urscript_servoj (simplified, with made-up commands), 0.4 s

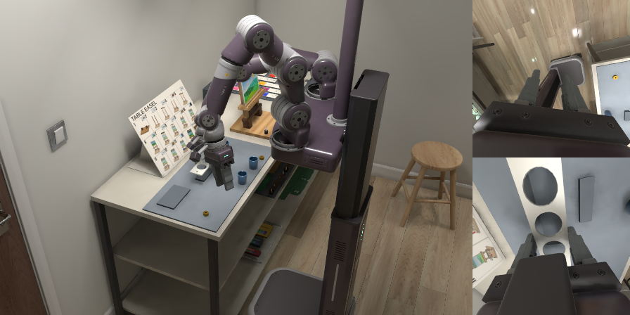R joints -19 79 14 59 0 27 109, 505 -36 870, 1 0 -100, -100 0 -1, 57. L joints 47 7 26 124 -27 33 -142, 192 412 1159, -25 9 -96, 84 -47 -27, 40. Torso joints 912. Base. Camera -362 1557 2112, 34 -76 -56, -91 -41 0
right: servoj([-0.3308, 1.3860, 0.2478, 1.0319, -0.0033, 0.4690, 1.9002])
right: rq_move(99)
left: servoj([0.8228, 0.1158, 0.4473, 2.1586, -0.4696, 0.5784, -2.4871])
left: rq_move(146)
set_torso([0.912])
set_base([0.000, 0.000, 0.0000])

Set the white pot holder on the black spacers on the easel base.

right: servoj([-0.2168, 1.2055, 0.3573, 1.2396, -0.0020, 0.3318, 1.7851])
right: rq_move(127)
left: servoj([0.8224, 0.1147, 0.4477, 2.1597, -0.4701, 0.5779, -2.4860])
set_base([0.000, 0.000, 0.0001])
